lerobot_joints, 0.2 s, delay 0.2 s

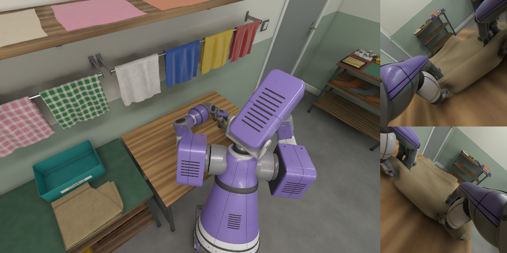R joints 107 17 -117 100 43 -94 138, 500 -79 21, 9 -8 -99, 73 -67 12, 4, tips 17 42 121, 19 62 124, 4 61 124, -12 59 122. L joints 86 19 -71 57 88 -43 -38, 627 8 22, 7 -11 -99, -49 86 -13, 4, tips 17 -41 121, 22 -60 125, 4 -60 124, -13 -59 122. Torso joints 436. Base. Camera -343 161 1052, 65 6 -75, 12 -99 2
{"right_j1.pos": 106.6, "right_j2.pos": 16.7, "right_j3.pos": -117.3, "right_j4.pos": 100.0, "right_j5.pos": 43.4, "right_j6.pos": -94.3, "right_j7.pos": 138.2, "right_grip.pos": 4, "right_thumb_x.pos": 17.0, "right_thumb_y.pos": 42.2, "right_thumb_z.pos": 121.2, "right_index_x.pos": 19.0, "right_index_y.pos": 61.5, "right_index_z.pos": 124.3, "right_middle_x.pos": 4.2, "right_middle_y.pos": 60.7, "right_middle_z.pos": 124.2, "right_ring_x.pos": -12.4, "right_ring_y.pos": 59.2, "right_ring_z.pos": 122.0, "left_j1.pos": 85.8, "left_j2.pos": 19.1, "left_j3.pos": -71.4, "left_j4.pos": 56.9, "left_j5.pos": 88.2, "left_j6.pos": -42.9, "left_j7.pos": -38.3, "left_grip.pos": 4, "left_thumb_x.pos": 16.5, "left_thumb_y.pos": -41.0, "left_thumb_z.pos": 121.2, "left_index_x.pos": 21.8, "left_index_y.pos": -59.8, "left_index_z.pos": 124.6, "left_middle_x.pos": 3.8, "left_middle_y.pos": -60.4, "left_middle_z.pos": 123.9, "left_ring_x.pos": -12.7, "left_ring_y.pos": -59.4, "left_ring_z.pos": 122.3, "t1.pos": 436.5, "forward.pos": 0.0, "left.pos": 0.0, "turn_left.pos": 0.0}

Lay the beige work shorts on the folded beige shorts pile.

{"right_j1.pos": 107.1, "right_j2.pos": 17.3, "right_j3.pos": -117.2, "right_j4.pos": 100.2, "right_j5.pos": 43.6, "right_j6.pos": -94.3, "right_j7.pos": 137.7, "right_grip.pos": 0, "right_thumb_x.pos": 20.2, "right_thumb_y.pos": 69.6, "right_thumb_z.pos": 106.1, "right_index_x.pos": 20.0, "right_index_y.pos": 40.6, "right_index_z.pos": 116.3, "right_middle_x.pos": 4.4, "right_middle_y.pos": 51.0, "right_middle_z.pos": 120.3, "right_ring_x.pos": -12.1, "right_ring_y.pos": 58.0, "right_ring_z.pos": 121.9, "left_j1.pos": 86.3, "left_j2.pos": 18.5, "left_j3.pos": -71.4, "left_j4.pos": 56.4, "left_j5.pos": 88.1, "left_j6.pos": -43.3, "left_j7.pos": -37.9, "left_grip.pos": 0, "left_thumb_x.pos": 19.3, "left_thumb_y.pos": -69.2, "left_thumb_z.pos": 106.1, "left_index_x.pos": 20.1, "left_index_y.pos": -40.2, "left_index_z.pos": 116.5, "left_middle_x.pos": 4.3, "left_middle_y.pos": -50.7, "left_middle_z.pos": 119.9, "left_ring_x.pos": -12.5, "left_ring_y.pos": -56.9, "left_ring_z.pos": 121.4, "t1.pos": 436.2, "forward.pos": 0.0, "left.pos": 0.0, "turn_left.pos": 0.0}
